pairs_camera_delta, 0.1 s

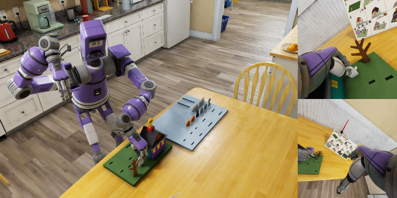R -383 -40 1206, 5 83 55, 43 48 -76, 96, tips 15 -12 123, 21 106 124, 4 106 125, -13 107 122. L -46 315 1395, 10 86 50, -78 -24 58, 1, tips 14 -39 125, 23 -55 125, 6 -56 125, -10 -43 56. Base. Camera 1111, -5 -83 -55

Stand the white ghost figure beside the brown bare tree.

R: position x=+0 y=+0 z=+0 | L: position x=+0 y=+0 z=+0 grip=+1 thumb thumb_x=+0 thumb_y=+1 thumb_z=+0 index index_x=+0 index_y=-1 index_z=+0 middle middle_x=+0 middle_y=-1 middle_z=+0 ring ring_x=+0 ring_y=+0 ring_z=+0
